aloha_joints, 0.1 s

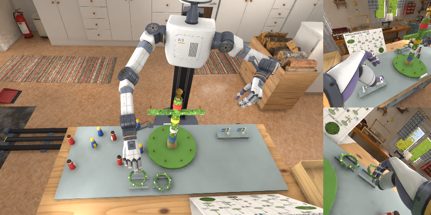R joints 63 18 -54 46 57 -28 -6, 833 -140 77, 39 15 -91, 84 35 42, 8, tips 15 35 124, 23 58 125, 7 57 125, -9 40 59, -21 40 54. L joints -10 68 27 131 77 -58 49, 468 298 258, 23 -56 -80, -97 -12 -20, 40, tips 15 -19 124, 24 -75 125, 7 -74 125, -10 -41 66, -22 -39 60. Torso joints 685. Base. Camera 1194 5 891, -68 -9 -72, -18 98 4
[-0.171, 1.192, 0.472, 2.286, 1.342, -1.007, 0.852, 0.42, 0.015, -0.019, 0.124, 0.024, -0.075, 0.125, 0.007, -0.074, 0.125, -0.010, -0.041, 0.066, -0.022, -0.039, 0.060, 1.098, 0.309, -0.946, 0.795, 1.003, -0.481, -0.096, 0.08, 0.015, 0.035, 0.124, 0.023, 0.058, 0.125, 0.007, 0.057, 0.125, -0.009, 0.040, 0.059, -0.021, 0.040, 0.054, 0.685, 0.000, 0.000, 0.000]

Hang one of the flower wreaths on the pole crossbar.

[-0.171, 1.193, 0.473, 2.289, 1.340, -1.008, 0.856, 0.42, 0.015, -0.019, 0.124, 0.024, -0.075, 0.125, 0.006, -0.075, 0.125, -0.010, -0.041, 0.066, -0.022, -0.039, 0.060, 1.071, 0.468, -0.975, 1.034, 1.124, -0.478, -0.235, 0.00, 0.016, 0.044, 0.122, 0.023, 0.055, 0.124, 0.006, 0.052, 0.123, -0.010, 0.041, 0.057, -0.021, 0.040, 0.053, 0.685, 0.000, 0.000, 0.000]
